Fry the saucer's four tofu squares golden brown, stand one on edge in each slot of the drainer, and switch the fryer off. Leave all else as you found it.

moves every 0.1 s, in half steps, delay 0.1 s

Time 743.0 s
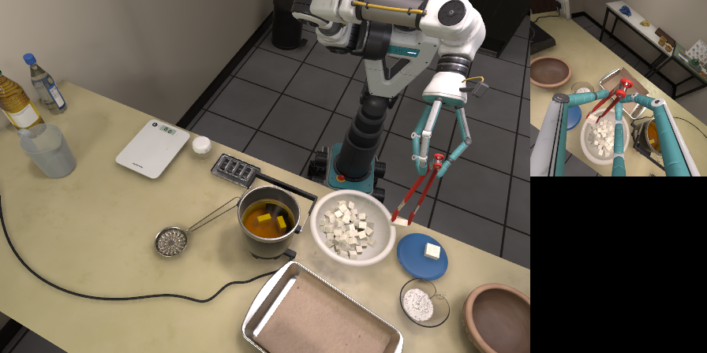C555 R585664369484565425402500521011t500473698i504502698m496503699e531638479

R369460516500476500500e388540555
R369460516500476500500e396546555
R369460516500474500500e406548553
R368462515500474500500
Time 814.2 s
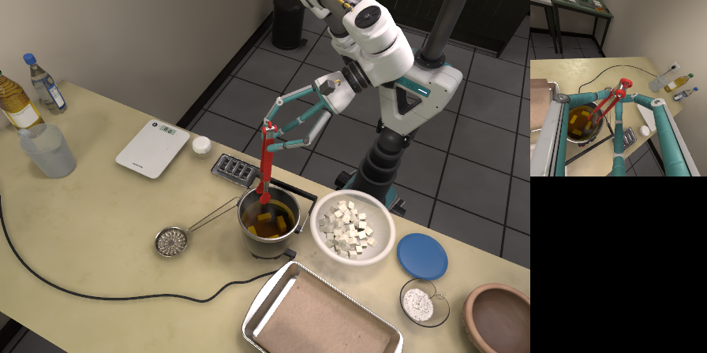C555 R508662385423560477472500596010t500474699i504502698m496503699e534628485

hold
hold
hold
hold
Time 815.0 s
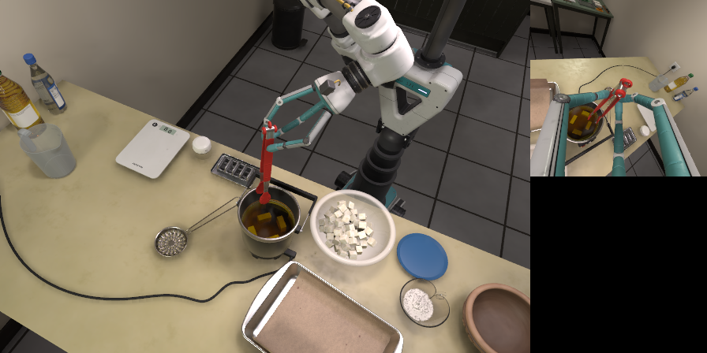C555 R508662385423560477472500596010t500474699i504502698m496503699e534628485

hold
hold
hold
hold
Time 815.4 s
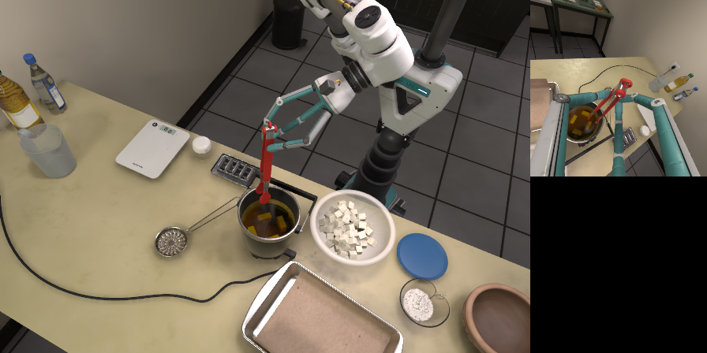C555 R508662385423560477472500596010t500474699i504502698m496503699e534628485

hold
hold
hold
hold
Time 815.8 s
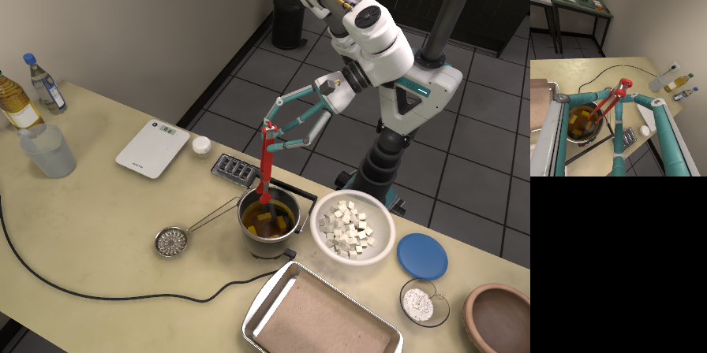C555 R508662385423560477472500596010t500474699i504502698m496503699e534628485

hold
hold
hold
hold
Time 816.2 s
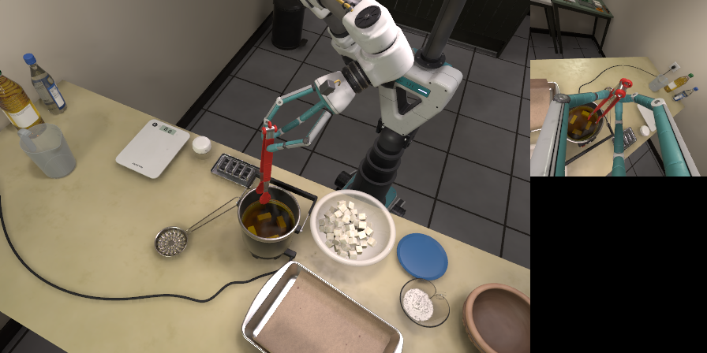C555 R508662385423560477472500596010t500474699i504502698m496503699e534628485

hold
hold
hold
hold
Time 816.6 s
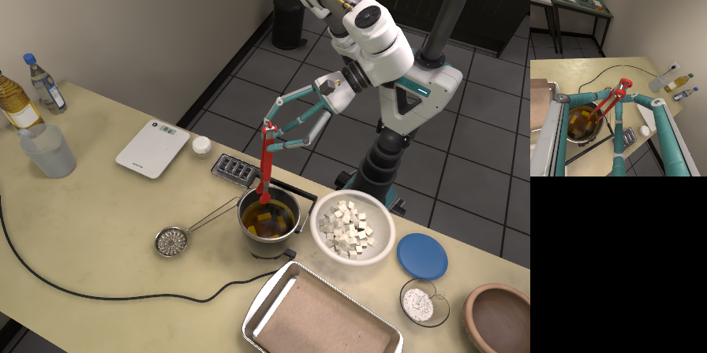C555 R508662385423560477472500596010t500474699i504502698m496503699e534628485

hold
hold
hold
hold
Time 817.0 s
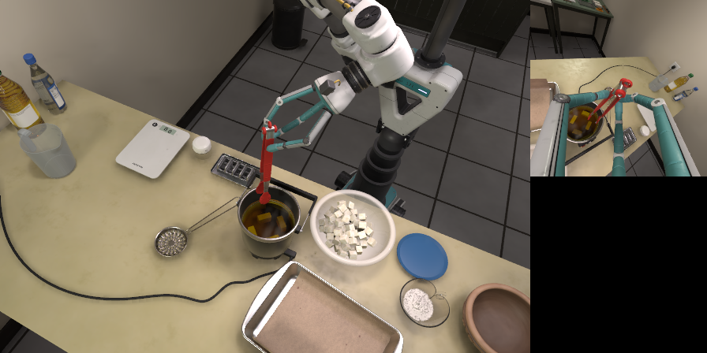C555 R508662385423560477472500596010t500474699i504502698m496503699e534628485

hold
hold
hold
hold
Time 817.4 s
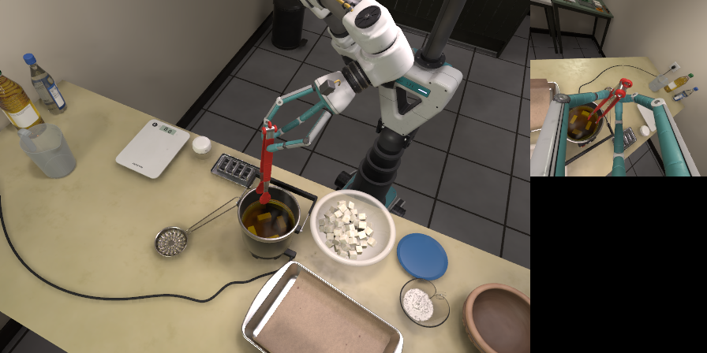C555 R508662385423560477472500596010t500474699i504502698m496503699e534628485

hold
hold
hold
hold
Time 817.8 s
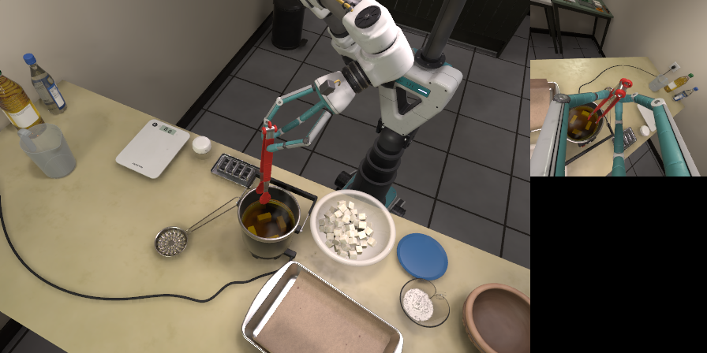C555 R508662385423560477472500596010t500474699i504502698m496503699e534628485

hold
hold
hold
hold
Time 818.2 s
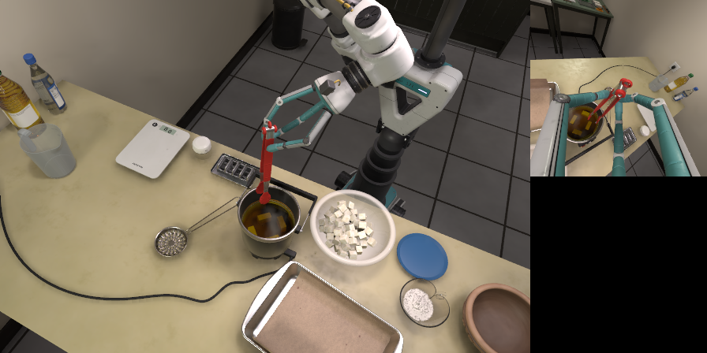C555 R508662385423560477472500596010t500474699i504502698m496503699e534628485

hold
hold
hold
hold
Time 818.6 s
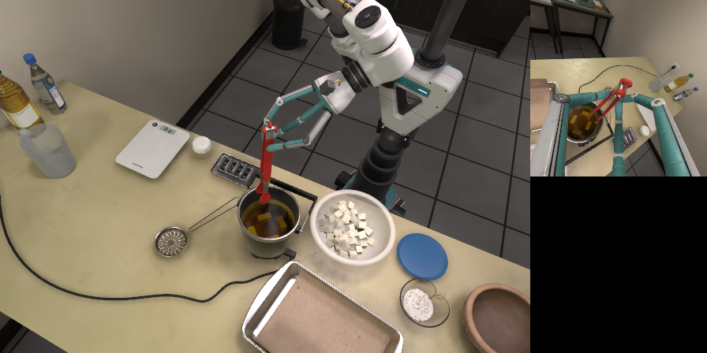C555 R508662385423560477472500596010t500474699i504502698m496503699e534628485

hold
hold
hold
hold
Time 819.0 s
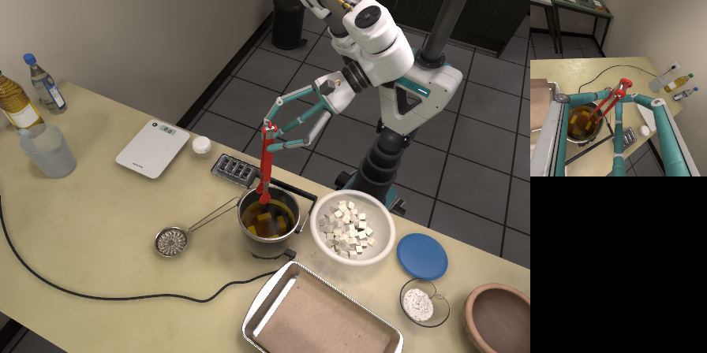C555 R508662385423560477472500596010t500474699i504502698m496503699e534628485

hold
hold
hold
hold
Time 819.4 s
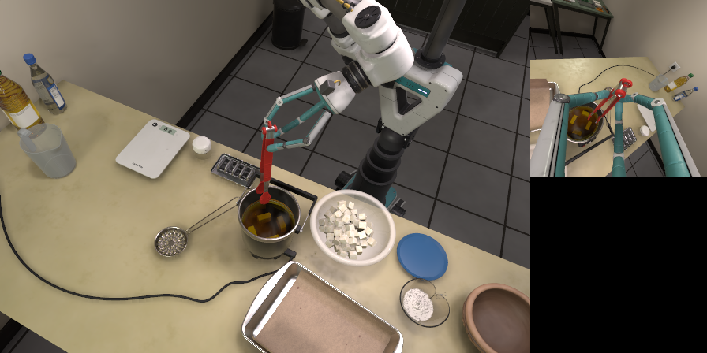C555 R508662385423560477472500596010t500474699i504502698m496503699e534628485

hold
hold
hold
hold
